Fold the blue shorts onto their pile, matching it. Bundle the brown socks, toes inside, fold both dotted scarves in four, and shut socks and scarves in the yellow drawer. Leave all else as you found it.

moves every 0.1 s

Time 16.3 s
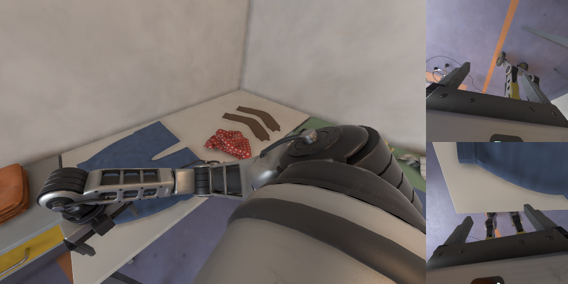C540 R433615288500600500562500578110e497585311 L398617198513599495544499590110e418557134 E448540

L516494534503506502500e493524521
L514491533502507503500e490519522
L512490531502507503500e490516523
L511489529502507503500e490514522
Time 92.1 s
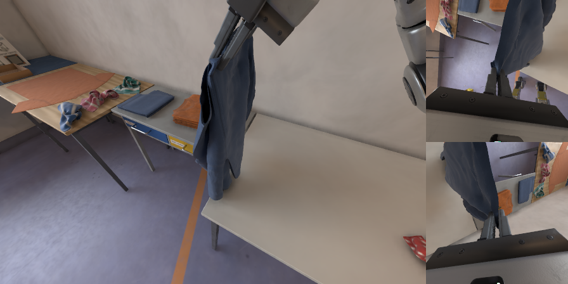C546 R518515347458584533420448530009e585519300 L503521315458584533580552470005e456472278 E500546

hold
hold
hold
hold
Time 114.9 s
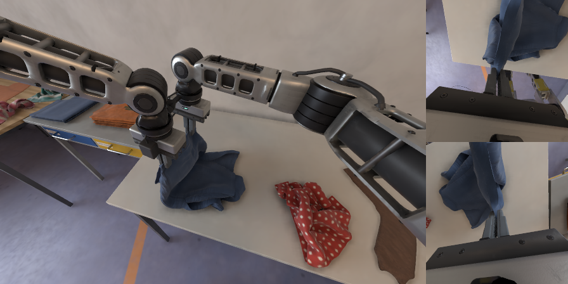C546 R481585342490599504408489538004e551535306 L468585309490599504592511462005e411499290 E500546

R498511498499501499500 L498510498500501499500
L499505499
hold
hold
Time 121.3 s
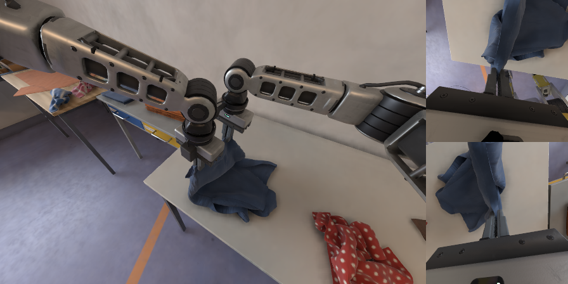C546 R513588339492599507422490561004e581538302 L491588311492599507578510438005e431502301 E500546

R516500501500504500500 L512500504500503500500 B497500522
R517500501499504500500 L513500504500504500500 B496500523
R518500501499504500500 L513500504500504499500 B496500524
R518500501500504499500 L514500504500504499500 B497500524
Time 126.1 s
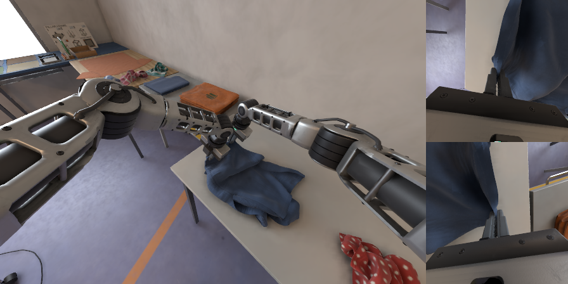C546 R522627374480596520433472568004e566557301 L497627350480596520567528432005e455537306 E500546

R498509511 L499509510502499500500e505510498
R499507507 L500507506e503511499
R500503504 L500504503
R500501502501499500500
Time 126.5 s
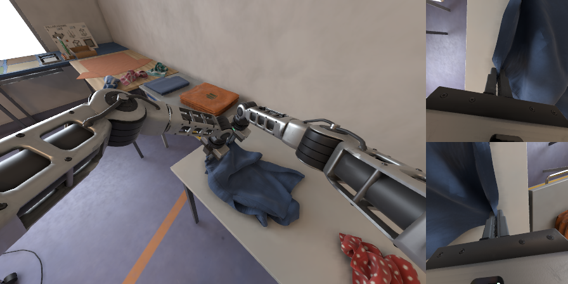C546 R522629377479596521432471568004e559557301 L497629352480596521568529432005e457541305 E500546

hold
hold
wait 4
R500501500501500501510 L500501500500499501510
R500502501501500502515 L500503500501500502514
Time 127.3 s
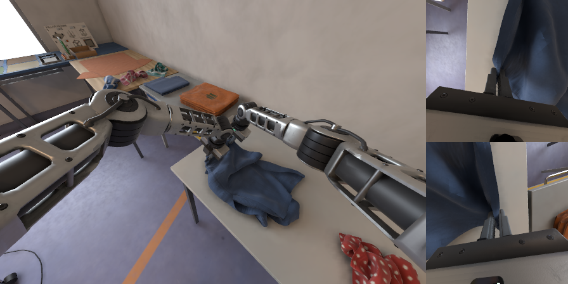C546 R522630377478595522432469567019e560557301 L497629352479595521568530433018e457541305 E500546

R499504501502500502500 L499504501502500502500
R497504502502500502516 L498504503503500503516
R497503503503500503500 L497503503503500503500e502508499
R496501504503500504509 L496501504503500503509
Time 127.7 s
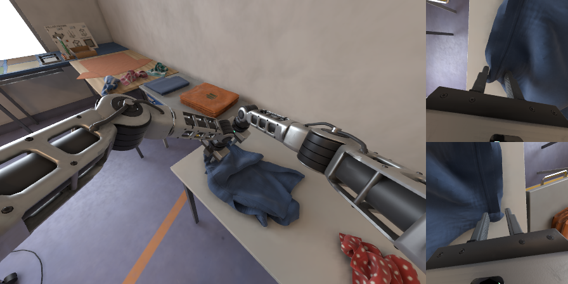C546 R521631378475594524433465566035e561559301 L496631353475594524566535434035e459543304 E500546

R495500505504500504500 L494499506504500504500
R492498507505500504500 L493498507505500505500
R490494509506500505500 L490494508506500505500e498501501
R488489509505500506500 L488490509506500505500e492500501
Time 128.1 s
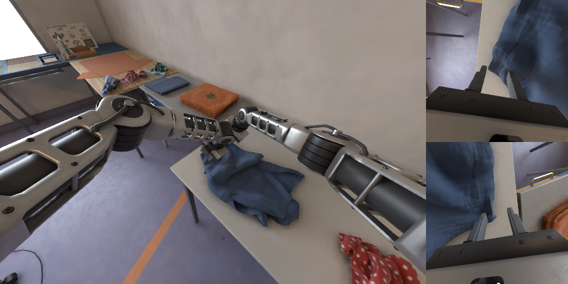C546 R517629382468589532436455563044e561560300 L492629357468589532563545437044e459543304 E500546

R491487505503501503500 L490487505503501503500
R495485500500502500500 L494485500499502500500
R499482494497503497500 L498481496497503498500
R501478490495504496500 L500478492495503496500
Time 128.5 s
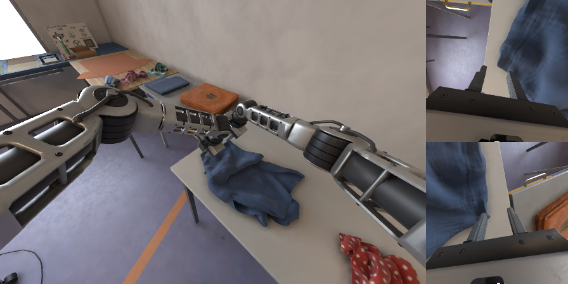C546 R515622381470590532438457566044e564558301 L490622356470590532561544434044e453540306 E500546

R504475485494504495500e518483504 L501474488494503494500
R507472481494503495500 L502472485494503494500
R507473479494503495500 L503473484494503495500
R507475481495503496500 L504476485495503497500
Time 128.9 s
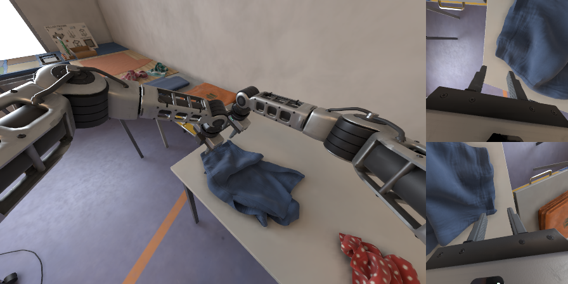C546 R517612374478594526439465571044e572551302 L491612351478594526561534429044e444531307 E500546

R506481485496502497500 L504481488497502498500
R505487489497501498500 L504487491498501498500
R502494494 L501494495
L500498498
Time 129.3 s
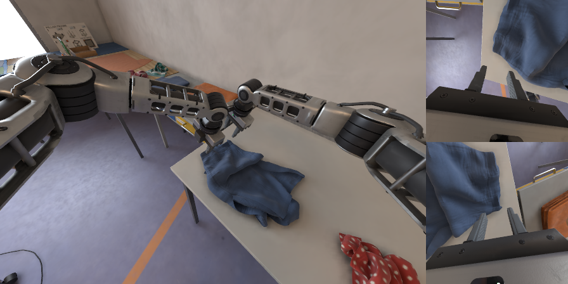C546 R519606369481596523439471574044e577548302 L492606347481595523561530426044e441528307 E500546

R500500500
hold
B500500499
B500500491
B500500475
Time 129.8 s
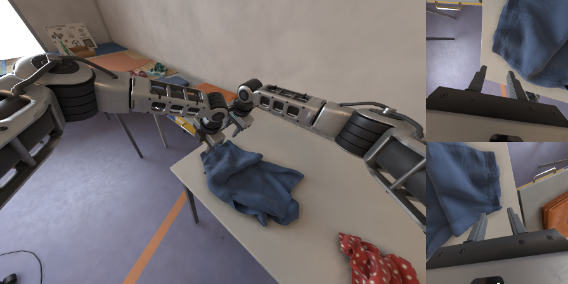C546 R519606369481596523439471574044e577548302 L492606346481595523561530426044e441527307 E500546

R501500500 L501500500 B500500458
R502500500 L502500500 B500500445
R502500500 L502500500500501500500 B500500437
B500500434
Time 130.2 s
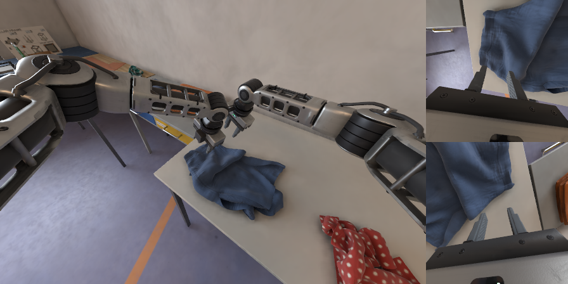C546 R520606369481596523439471574044e577548302 L493606346481595523560530426044e441528307 E500546

B500500436
B500500445
B500500458
B500500474
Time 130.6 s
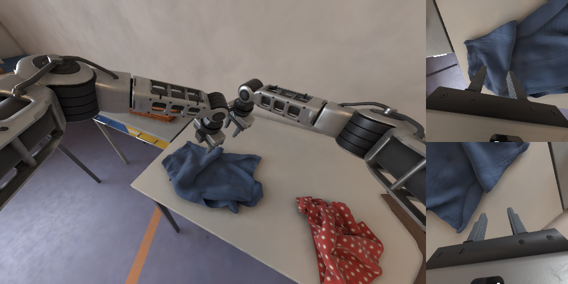C546 R520606369481596523439470574044e578548301 L493606346481595523560530426044e442528307 E500546

R498500500 L498500500 B501500488
B505500486
B511500470
B515499454
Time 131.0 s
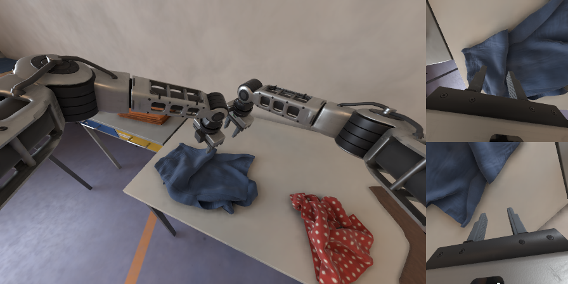C546 R520606369481596523439471574044e577548302 L493606347481595523560530426044e441528307 E500546

R503501501 B517499448
L501500500 B516499453
B511500467
hold
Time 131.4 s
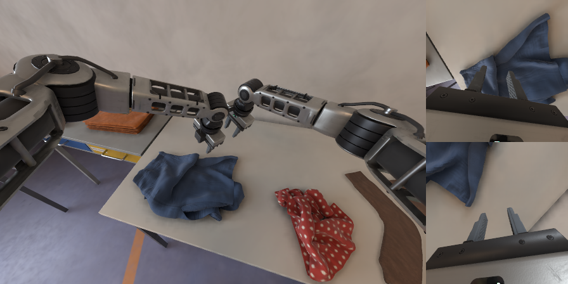C546 R520606369481596523439471574044e578548301 L492606346481595523560530426044e442527307 E500546

R498499499 L498499499
L498499499
hold
hold
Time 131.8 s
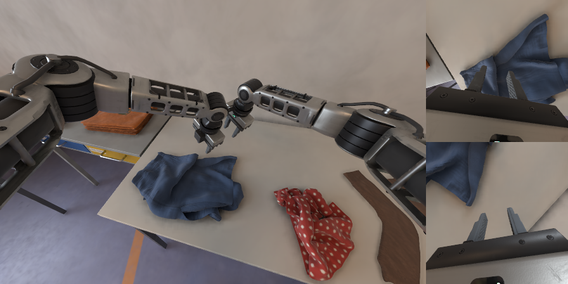C546 R519606369481596523439471574044e577548302 L492606346481595523560530426044e441527307 E500546

hold
hold
R500500498499502500500 L492500502499503500500
R500501496498504499503 L483500504498506500503
